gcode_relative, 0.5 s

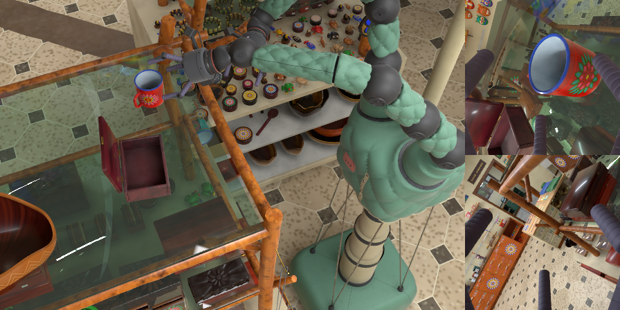R 478 -280 1480, 62 78 -7, 72 -60 -33, 102. L 746 -222 1647, 83 -39 -40, -56 -69 -46, 102. Camera 977 838 2811, -22 -53 -82, -92 39 0

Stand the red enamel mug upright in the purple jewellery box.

T1 G91 G1 X0.4 Y-0.5 Z-0.2 A0.0 B0.0 C0.0 S102.0
T2 G91 G1 X29.2 Y-15.9 Z-19.7 A0.2 B0.2 C0.3 S101.9
